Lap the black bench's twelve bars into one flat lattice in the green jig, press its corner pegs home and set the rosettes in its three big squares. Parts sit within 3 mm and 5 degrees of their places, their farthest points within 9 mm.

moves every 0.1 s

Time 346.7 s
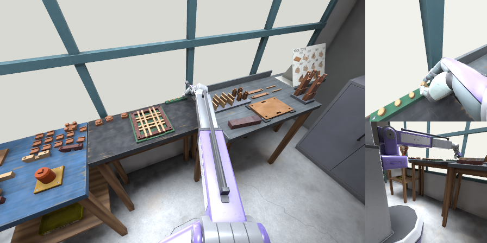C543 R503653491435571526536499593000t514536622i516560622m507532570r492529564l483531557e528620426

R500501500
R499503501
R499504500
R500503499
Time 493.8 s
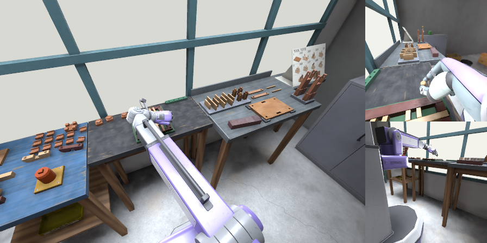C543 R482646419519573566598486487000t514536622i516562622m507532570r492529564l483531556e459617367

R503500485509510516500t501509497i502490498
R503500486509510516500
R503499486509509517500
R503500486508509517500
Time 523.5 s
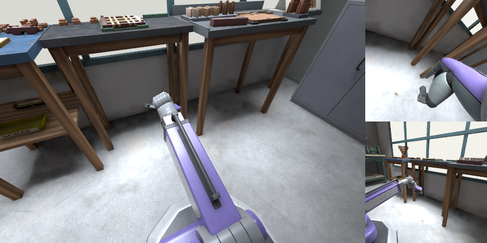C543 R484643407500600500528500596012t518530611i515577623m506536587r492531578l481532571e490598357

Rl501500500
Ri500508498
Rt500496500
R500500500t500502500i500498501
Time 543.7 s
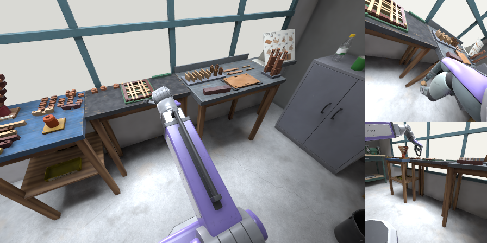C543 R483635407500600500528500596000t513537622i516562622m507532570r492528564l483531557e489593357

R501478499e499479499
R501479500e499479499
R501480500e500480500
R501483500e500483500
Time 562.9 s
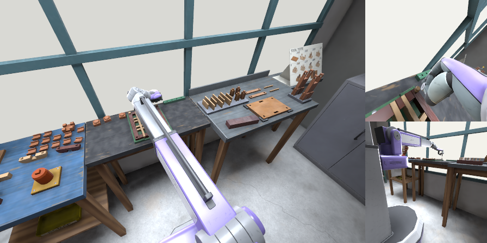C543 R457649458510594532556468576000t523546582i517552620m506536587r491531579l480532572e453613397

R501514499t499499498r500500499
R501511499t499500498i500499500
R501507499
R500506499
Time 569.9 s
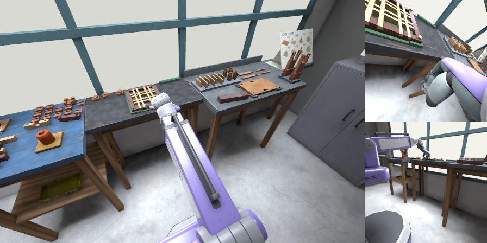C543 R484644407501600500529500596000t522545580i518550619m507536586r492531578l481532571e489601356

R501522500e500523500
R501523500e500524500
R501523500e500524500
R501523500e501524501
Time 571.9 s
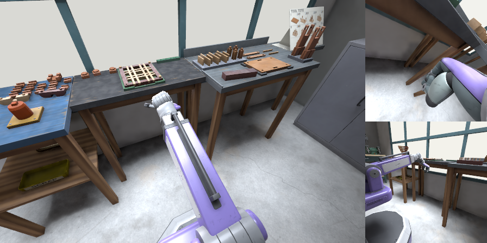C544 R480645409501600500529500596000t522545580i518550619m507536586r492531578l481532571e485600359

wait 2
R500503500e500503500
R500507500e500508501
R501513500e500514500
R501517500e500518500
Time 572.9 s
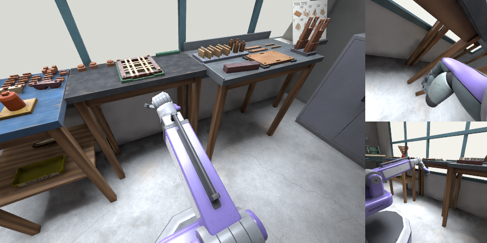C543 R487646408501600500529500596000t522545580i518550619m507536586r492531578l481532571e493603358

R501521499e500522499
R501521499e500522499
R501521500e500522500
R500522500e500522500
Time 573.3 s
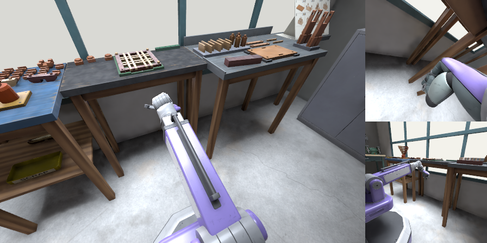C543 R483648410501600500530500596000t522545580i518550619m507536586r492531578l481532571e488604359

R500520500e500521500
R500521500e500522500
R501523500e501524501
R501522500e500522499
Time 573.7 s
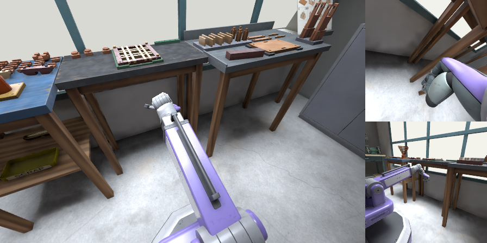C543 R483647406501600500528500596000t522545580i518550619m507536586r492531578l481532571e488602356

R501521500e500522500
R500521500e500522500
R500524500e500524500
R500522499e500523500
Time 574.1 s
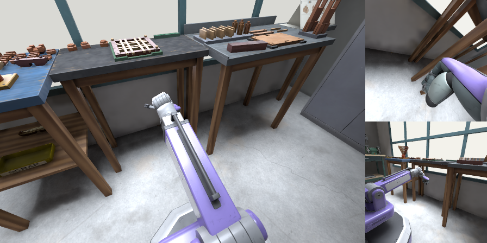C542 R480643410501600500529500596000t522545580i518550619m507536586r492531578l481532571e485600360

R501521499e500522499
R501522500e500523500
R500523500e500524500
R500523500e500524500
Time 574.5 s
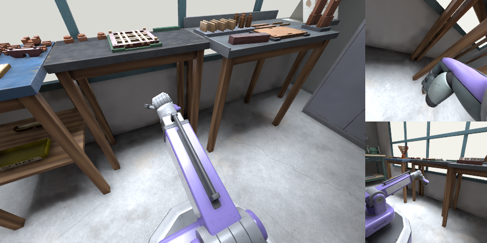C543 R478646406501600500529500596000t522545580i518550619m507536586r492531578l481532571e483601355

R500523500e500523500
R501519500e500520500
R501516500e501518501
R500511500e499513500
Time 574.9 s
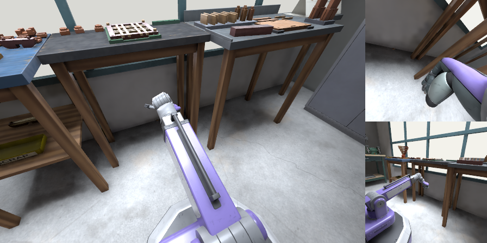C543 R483646411501600500528500596000t522545580i518550619m507536586r492531578l481532571e488602360

R500506500
hold
hold
hold
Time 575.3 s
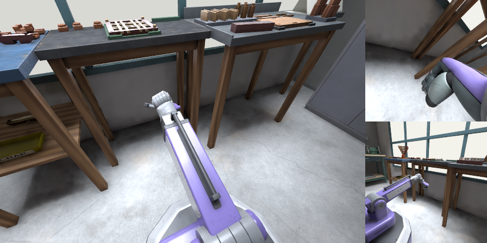C543 R480645409501600500528500596000t522545580i518550619m507536586r492531578l481532571e486601358

hold
Rt499500501i500502500
Rt498498513i498514503
Rt496482534i497532504
Rt495461539i498542501l501500500
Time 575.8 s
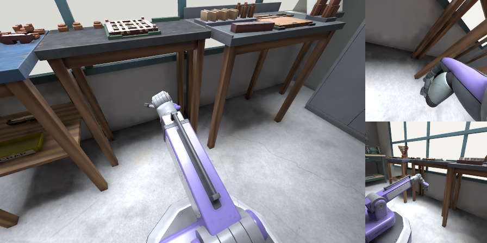C543 R480645409501600500528500596000t519538603i515571623m507536587r492531578l481532571e486601358

Rt495450529i500538497
Rt497463511
Rt499480501i501512496
Rt499491499l501500500
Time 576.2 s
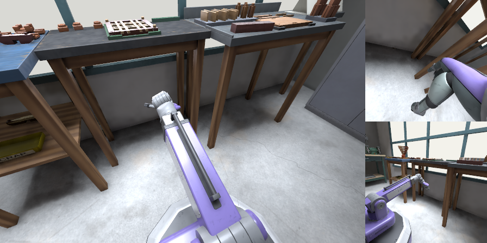C543 R480645409501600500528500596060t515494622i516602619m507536587r492531578l481532571e486601358

hold
R500503501500501500500t500503500i500496501
R500510503501503501500t500508500i499492502
R499521506503505502500t500512500i499490503
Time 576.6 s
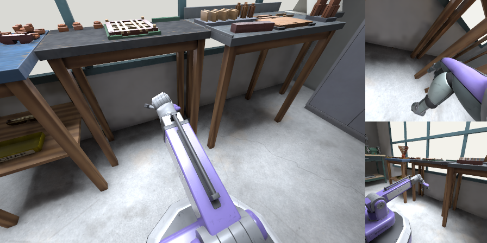C543 R480647409500600501530499595057t515495622i516599620m507536587r492531578l481532571e486602359

R498532509504508502500t500511500
R498541512505511503500t500511500i500494502
R498548515506514504500t500511500i500493501
R498552516507515504500t500509500i500491501
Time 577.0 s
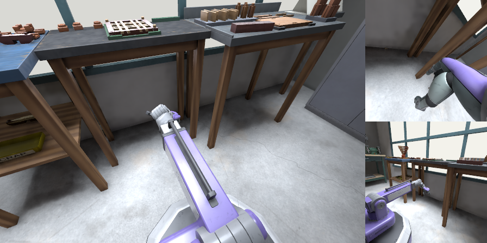C543 R479666415496600509546494589037t515510622i515588622m507536587r492531578l481532571e483616361

R497554517506515504500t500506500i500490501
R497554516506514505500t500505500i500490501
R497553516506514506500i500492500
R497553516506514506500t500504500i500496500
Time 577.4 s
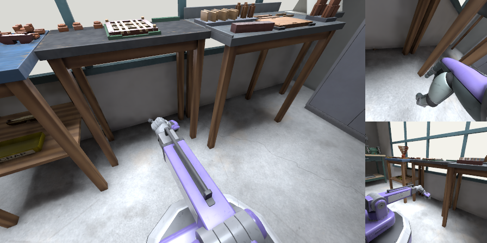C543 R478688422492598518563491577025t515516622i515577623m507536587r492531578l481532571e479636366

R497553517506515506500t500504500i500499500
R498553517506515506500t500500499i500499500
R498553516505514507500t500500499
R497553516505514507500t500501500
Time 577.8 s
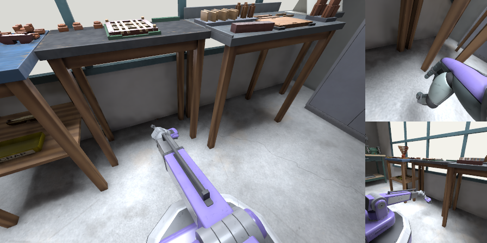C543 R476708429488596527577492563023t515518622i515576623m507536587r492531578l481532571e474656373

R497553516505514508500t500502500i500494500r500500499l501500499
R497551516505513508500t500499500i500499500r499500500l501501500
R498546515504512507500t500501500i500499500
R499538512503510506500i500503500
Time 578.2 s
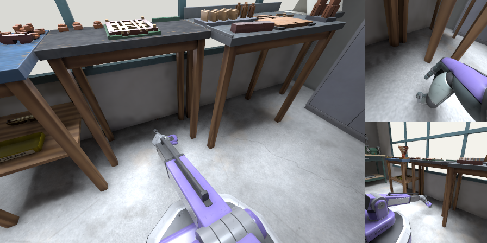C543 R475731436484592536589497546021t515519622i515573623m507536587r491532578l482532570e471675381

R499528509502507505500
R499517505501504503500
R499507502r501500500
hold
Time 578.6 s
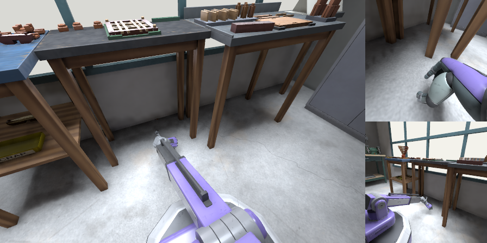C543 R475737438483591538591500541021t515520622i515575623m507536587r491532578l482533571e470683384

hold
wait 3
R499499501
hold
hold
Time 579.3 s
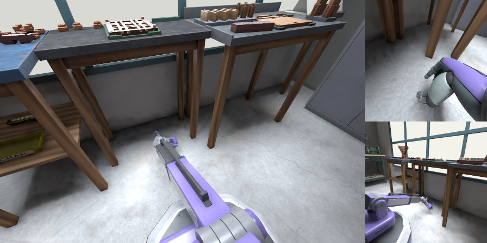C543 R474737438483591538591500541021t515520622i515575623m507536587r492532579l482533571e469683384

hold
B502500500
B510500500
R500499500 B523500500
B535500500
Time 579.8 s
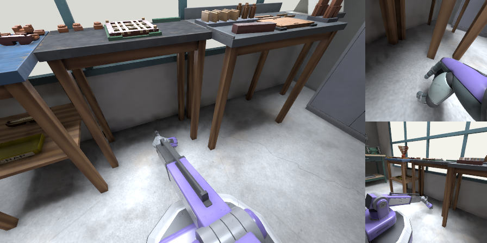C543 R474732439483591539591500541021t515520622i515575623m507536587r492532579l482533571e469678385

B545500500
B553500500
B559500500
B563500500
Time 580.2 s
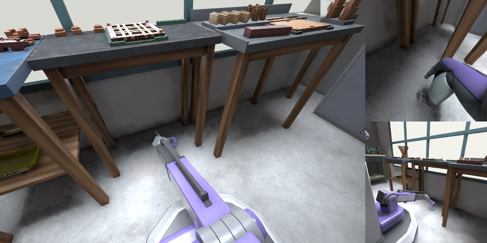C544 R475733441483591538591500541021t515520622i515575623m507536587r492532579l482533571e470679387

B564500500
B563500500
B558500500
B551500500
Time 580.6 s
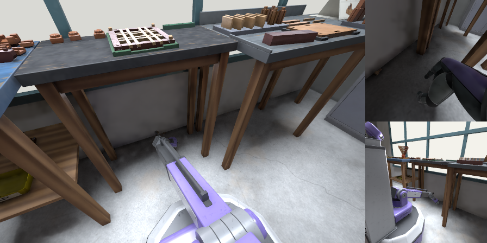C543 R473736441483591538591500541021t515520622i515575623m507536587r492532579l482533571e468681387

B543500500
B533500500
B521500500
hold
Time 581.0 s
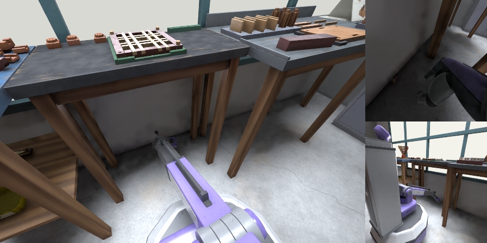C543 R477734441483591538591500542021t515520622i515575623m507536587r492532579l482533571e472680387

hold
hold
hold
hold
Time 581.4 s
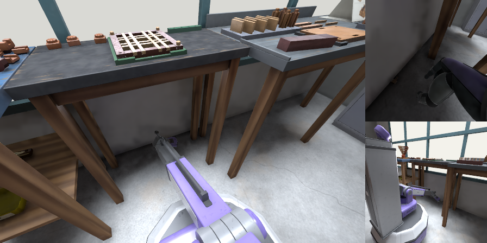C543 R477734441483591538591500542021t515520622i515575623m507536587r492532579l482533571e473680386

hold
R497502507502500501500t500502500i500498500
R494504514503499502500
R491507521505499502500
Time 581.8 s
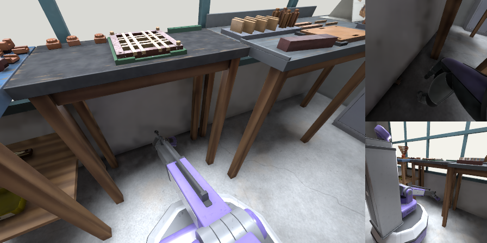C543 R476736444481589540591500542018t515521622i516574623m507536587r492532579l482533571e472681388

R490509525506499503500
R489511528506498503500
R489510528506498503500
R490508524506499503500
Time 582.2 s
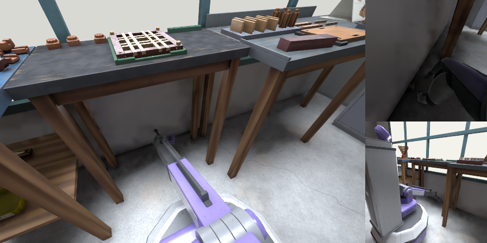C543 R472740454477586546590500544018t515522622i516573623m507536587r492532579l482533571e469688396

R492506518505499502500
R495503510
hold
hold
hold
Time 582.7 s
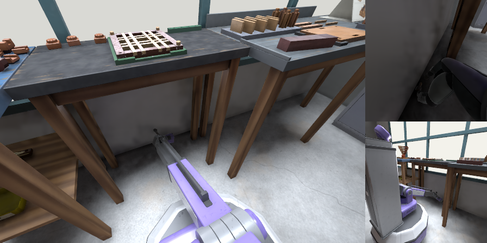C543 R469741459475583550589500545018t515522622i516573623m507536587r492532579l482533571e468691399

R500500500
R500502502
R499503503
R499503503501500501500
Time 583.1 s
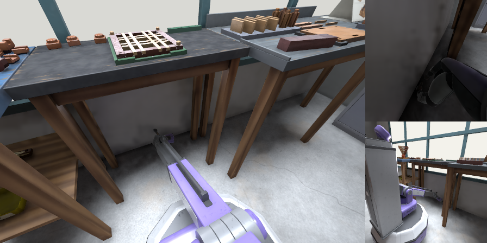C543 R469743460475583550589500545018t515522622i516573623m507536587r492532579l482533571e468692400

R498503502
R498504503
R498504503
R499504503
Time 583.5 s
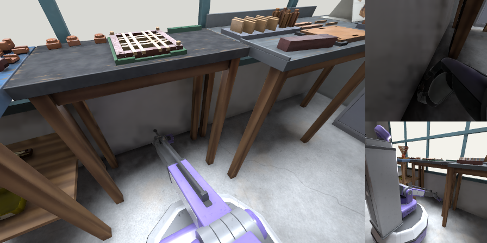C543 R468744461475583550589500545018t515522622i516573623m507536587r492532579l482533571e467694401

R499504503
R499504503
R499503502
hold
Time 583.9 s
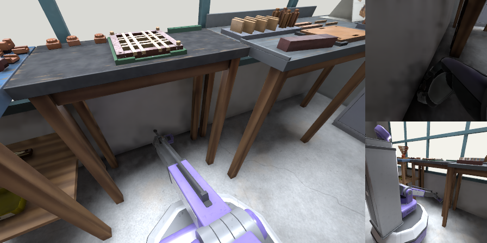C543 R468746462475583550589500545018t515522622i516573623m507536587r492532579l482533571e467695402

hold
R500499500
Rt500499500
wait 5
Rt500501500i500497500
Rt500504500i500494499
Ri500493499
Rt500504500
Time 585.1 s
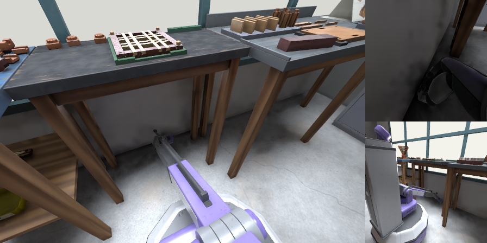C543 R468746462475583550589500545012t515525622i516567622m507536587r492532579l482533571e467695402

Rt500504500i499500500
hold
Rt500504500
Rt499504500i500499500
Rt499505500
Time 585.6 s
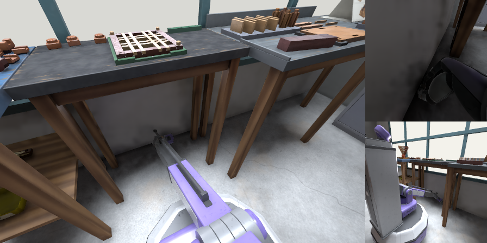C543 R468746462475582550589500545009t516528622i515568623m507536587r492532579l482533571e467695402

Rt500503499m500500499r500499498l500500499
Rt500504499i501498500m500499496r500499496l501499497
Rt500504499i501496500m500498496l501499496
Rm500498496r500499496l501499496
